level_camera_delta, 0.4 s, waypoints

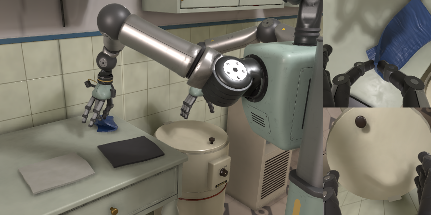R 174 543 1420, 0 100 0, -93 0 -37, 126, tips 0 -75 145, 23 74 147, 0 74 147, -23 74 147. L -238 481 1209, -14 99 6, 55 3 84, 2, tips 0 9 145, 23 -78 144, 0 -10 146, -23 -89 140. Camera 1393, 0 34 94, 100 0 0

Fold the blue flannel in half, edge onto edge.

R500500500500500500500 L487517491504500498498t500493497i500501500m500511496r500500500
